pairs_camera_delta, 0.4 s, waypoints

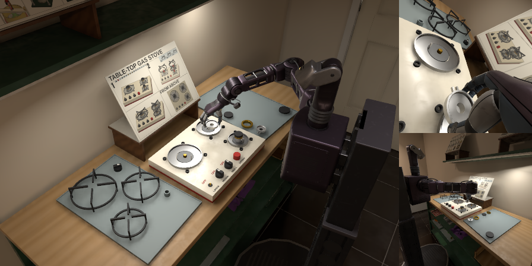R 56 -43 1545, 0 77 64, -98 12 -15, 51, tips 13 8 104, 20 71 106, 5 72 105, -9 35 47, -18 35 43. Base. Camera 1873, 0 -77 -64

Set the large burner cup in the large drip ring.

position x=-40 y=+30 z=-38 rotation rx=-0.2 ry=-21.8 rz=-18.1 grip=-15 thumb thumb_x=+1 thumb_y=+16 thumb_z=-2 index index_x=-1 index_y=-8 index_z=+0 middle middle_x=+0 middle_y=-7 middle_z=-1 ring ring_x=+0 ring_y=-1 ring_z=+1 little little_x=+1 little_y=-1 little_z=+0 | base forward=+0 left=+1 turn_left=+0.0
